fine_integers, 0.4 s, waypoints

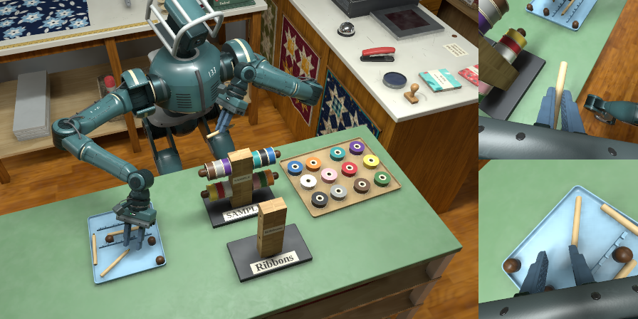R 547 -430 53, 40 -42 -82, -73 -68 0, 32. L 344 -17 191, 26 -60 -76, -97 -17 -19, 11. Base. Camera 1358 -483 1219, -61 32 -73, 47 88 -1
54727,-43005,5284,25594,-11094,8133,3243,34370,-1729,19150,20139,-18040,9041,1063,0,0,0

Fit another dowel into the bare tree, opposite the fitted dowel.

54435,-46286,5275,23142,-14345,7448,3242,34368,-1738,19154,20044,-18114,9016,40,3,3,1
